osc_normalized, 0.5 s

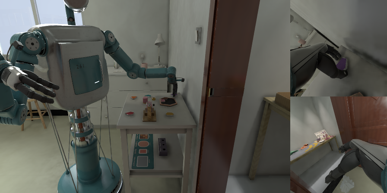R 423 -366 330, 54 66 -53, 80 -60 6, 96, tips 15 -12 123, 21 106 124, 4 106 125. L 393 610 18, 0 0 -100, 29 -96 0, 52, tips 16 -14 124, 24 -82 126, 7 -80 126. Base. Camera 917 -629 485, -51 79 -34, 84 54 -2

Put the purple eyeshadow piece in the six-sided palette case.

[0.000, 0.000, 0.000, 0.000, 0.000, 0.000, -1.00, 0.000, 0.000, 0.000, 0.000, 0.000, 0.000, 0.000, 0.000, 0.000, -0.001, 0.001, -0.015, 0.000, 0.000, 0.000, 0.24, -0.002, -0.030, 0.000, 0.000, 0.051, 0.000, 0.000, 0.054, 0.000, 0.000, 0.000, 0.000]
